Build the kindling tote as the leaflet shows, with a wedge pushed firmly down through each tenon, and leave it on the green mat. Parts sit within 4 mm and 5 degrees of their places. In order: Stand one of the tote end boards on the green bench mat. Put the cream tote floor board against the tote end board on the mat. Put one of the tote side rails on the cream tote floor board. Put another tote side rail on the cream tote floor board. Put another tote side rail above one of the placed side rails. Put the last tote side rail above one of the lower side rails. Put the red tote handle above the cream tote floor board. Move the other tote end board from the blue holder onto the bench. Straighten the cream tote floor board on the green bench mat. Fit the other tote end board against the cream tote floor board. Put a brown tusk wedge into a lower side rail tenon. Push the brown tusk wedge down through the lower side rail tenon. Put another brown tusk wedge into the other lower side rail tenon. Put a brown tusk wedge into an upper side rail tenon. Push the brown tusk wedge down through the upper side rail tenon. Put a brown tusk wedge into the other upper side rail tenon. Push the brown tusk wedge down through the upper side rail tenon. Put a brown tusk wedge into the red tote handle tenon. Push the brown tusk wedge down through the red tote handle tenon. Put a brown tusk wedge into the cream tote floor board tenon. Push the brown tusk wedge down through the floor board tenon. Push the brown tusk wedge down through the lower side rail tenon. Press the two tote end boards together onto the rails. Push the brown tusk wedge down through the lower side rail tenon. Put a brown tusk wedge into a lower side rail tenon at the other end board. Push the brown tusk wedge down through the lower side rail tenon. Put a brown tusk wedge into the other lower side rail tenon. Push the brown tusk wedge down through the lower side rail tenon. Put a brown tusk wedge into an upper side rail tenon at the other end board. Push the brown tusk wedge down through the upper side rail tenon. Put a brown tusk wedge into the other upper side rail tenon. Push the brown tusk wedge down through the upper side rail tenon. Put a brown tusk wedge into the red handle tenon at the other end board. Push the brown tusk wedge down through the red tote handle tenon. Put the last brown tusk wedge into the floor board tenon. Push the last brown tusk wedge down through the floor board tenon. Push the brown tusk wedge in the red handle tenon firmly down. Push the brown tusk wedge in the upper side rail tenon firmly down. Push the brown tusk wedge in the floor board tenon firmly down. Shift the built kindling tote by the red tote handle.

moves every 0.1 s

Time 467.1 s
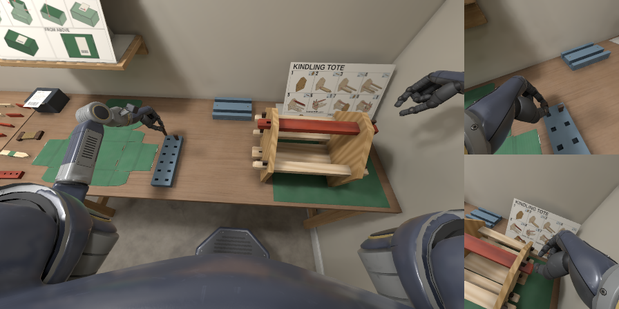C561 R616584333466594503507500600007t515531625i515562625m506544574r490540566l479539559e619589251 L425640362542591497494499400000t515463624i516445626m506456564r490459557l478459552e396609261 E504560

hold
hold
L500492498501500502500r500498499
L502483496502500503500
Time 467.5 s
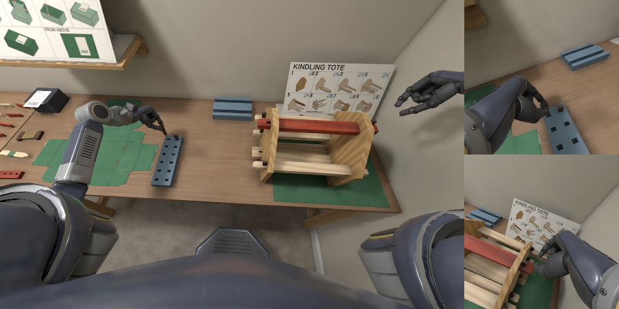C561 R616584333466594502507500600007t515531625i515562625m506544574r490540566l479539559e619589251 L425639362541591497494499400000t515463624i516445626m506455563r490459557l478458551e395609261 E504560

L509472493502499504500
L518464491503499505500
L530465489503500503500e495494503
L540470488503500500500e498497505
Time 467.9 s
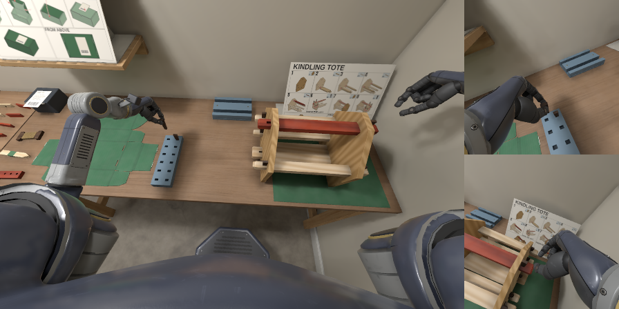C561 R616584333466594503507500600007t515531625i515562625m506544574r490540566l479539559e619589251 L430626359535594501495503400000t515463624i516445626m506455563r490457556l478458551e394607261 E504560

L544475487503499498500e503501507
L546478487503499497500e506503510
L548480487503500497500e508503513
L548481488504500497500e509502517
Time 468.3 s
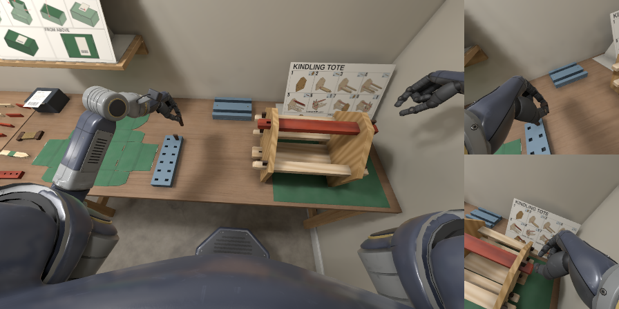C561 R616584333466594502507500600007t515531625i515562625m506544574r490540566l479539559e619589251 L453614353538592506496508400000t515463624i516445626m506455563r490457556l478458551e396608265 E504560

L547481488504500497500
L547481487503500497500
L548481487503500497500
L547481488503499497500e515494532
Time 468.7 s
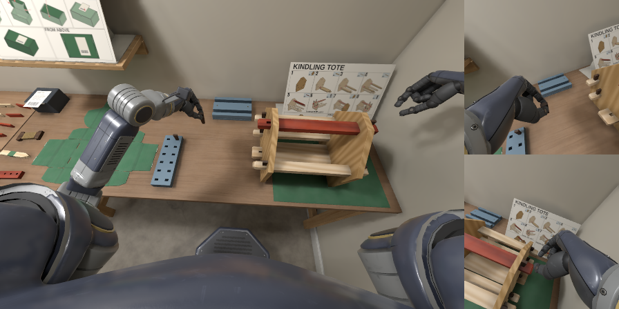C561 R616584333466594502507500600007t515531625i515562625m506544574r490540566l479539559e619589251 L475605348542590511497514401000t515463624i516445626m506455563r490457556l478458551e401608276 E504560

L547481488504499497500e517491535
L547481487504500497500
L547481488503500497500
L547482488503499497500
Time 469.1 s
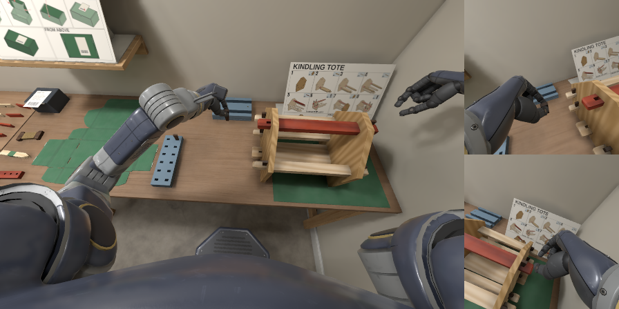C561 R616584333466594502507500600007t515531625i515562625m506544574r490540566l479539559e619589251 L494598344545588516498519402000t515463624i516445626m506455563r490457556l478458551e411604292 E504560

L545484488504499498500e534485535
L542485489503500498500e533484531
L535489491502500498500e531488523
L529493492502499498500e528492516
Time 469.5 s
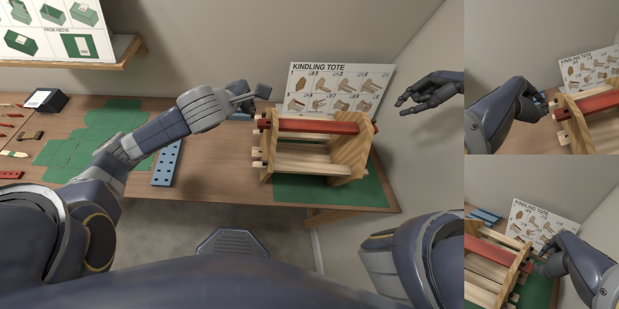C561 R616584333466594502507500600007t515531625i515562625m506544574r490540566l479539559e619589251 L515591339548585521500523403000t515463624i516445626m506455563r490457556l478458551e426598305 E504560

L525496493e524494511
L522499494502500499500e521496507
L516500495e515498505
L509501496e511499502
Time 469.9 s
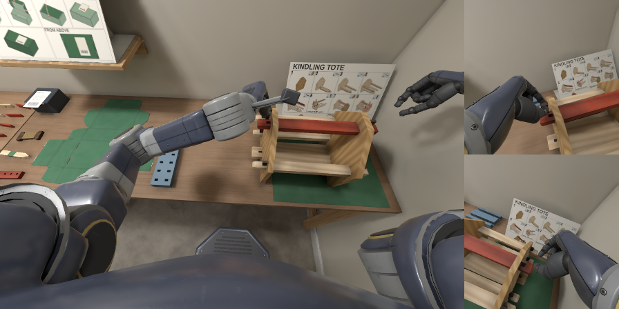C561 R616584333466594503507500600007t515531625i515562625m506544574r490540566l479539559e619589251 L526590337549584523501525403000t515463624i516445626m506455563r490457556l478458551e435596309 E504560

L503500498e505499501
hold
hold
hold
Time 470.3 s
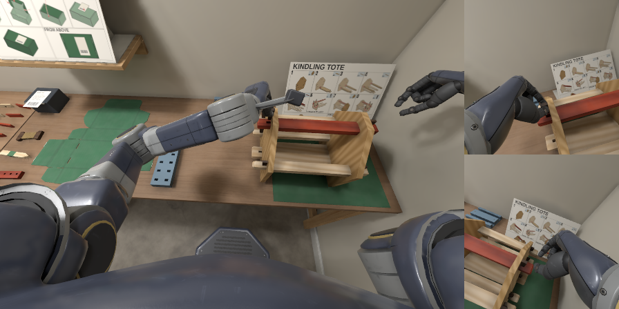C561 R616584333466594503507500600007t515531625i515562625m506544574r490540566l479539559e619589251 L527590337549584523501526403000t515463624i516445626m506455563r490457556l478458551e436595310 E504560

hold
hold
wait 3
L498504499500499500500
L499509498500499501500
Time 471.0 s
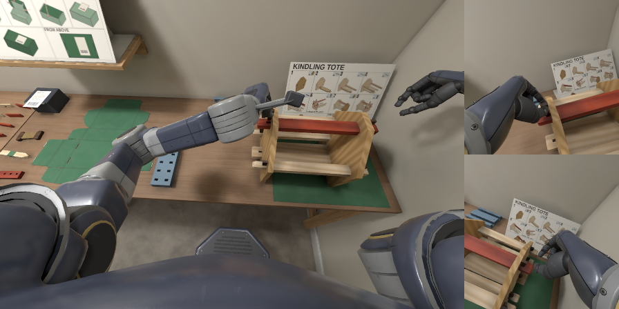C561 R616584333466594503507500600007t515531625i515562625m506544574r490540566l479539559e619589251 L527591337549584523502525403000t515463624i516445626m506455563r490457556l478458551e436596309 E504560

L499508498
L499505498
L499503497
L499501496
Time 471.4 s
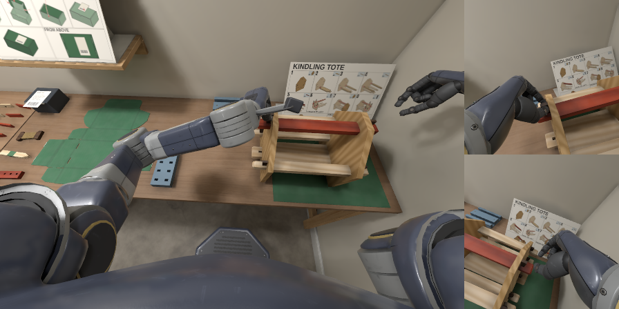C561 R616584333466594503507500600007t515531625i515562625m506544574r490540566l479539559e619589251 L527594336548585523502525403000t515463624i516445626m506455563r490457556l478458551e436598308 E504560

L498500495
L498500495
L499500496
L499501499499500500500
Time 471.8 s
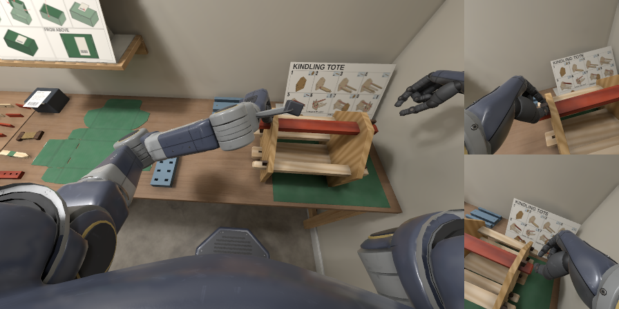C561 R616584333466594503507500600007t515531625i515562625m506544574r490540566l479539559e619589251 L527594335548585523502525403000t514463624i516445626m506455563r490457556l478458551e436598308 E504560

L500501504493500501500
L500501509487500502500
L500502510485500503500e506488508
L499502510486500503500
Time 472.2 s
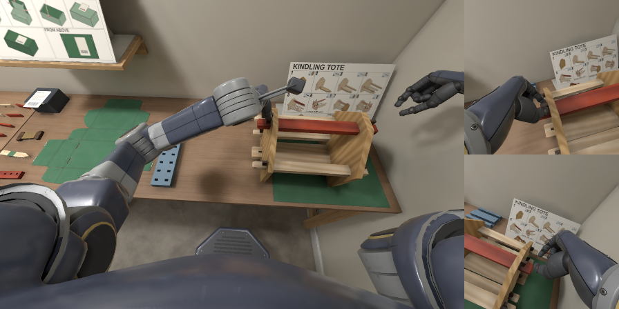C561 R616584333466594503507500600007t515531625i515562625m506544574r490540566l479539559e619589251 L527596338544589507502507400000t515463624i516445626m506455563r490457556l478458551e438595310 E504560

L499504507490500501500
L499506503494500499500
L498506501497500498500
L498506500499500498500
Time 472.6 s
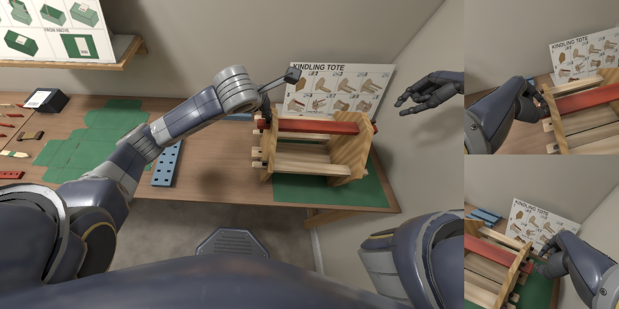C561 R616584333466594503507500600007t515531625i515562625m506544574r490540566l479539559e619589251 L527598340546589499501498400000t515463624i516445626m506455563r490457556l478458551e438596310 E504560

hold
hold
hold
hold
